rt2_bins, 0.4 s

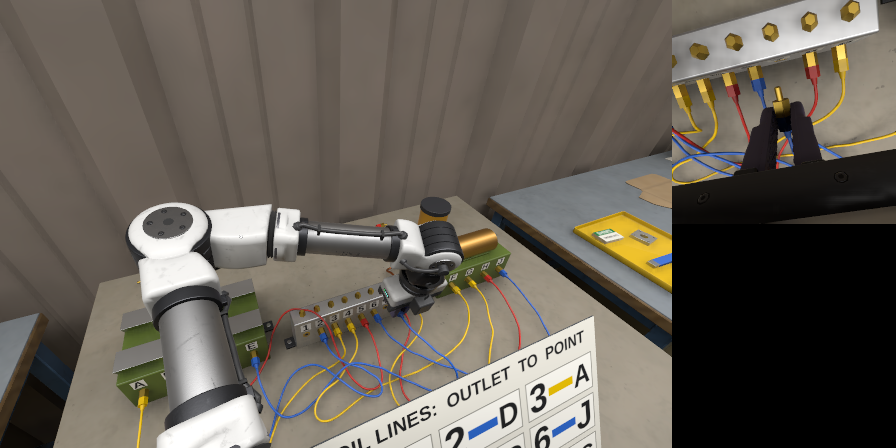R 568 -300 105, 25 1 -97, -1 -100 -1, 14. Base. Camera 250 -32 629, 74 -30 -61, -37 -93 0

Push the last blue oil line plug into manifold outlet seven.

0 138 126 92 128 127 130 255 128 128 128
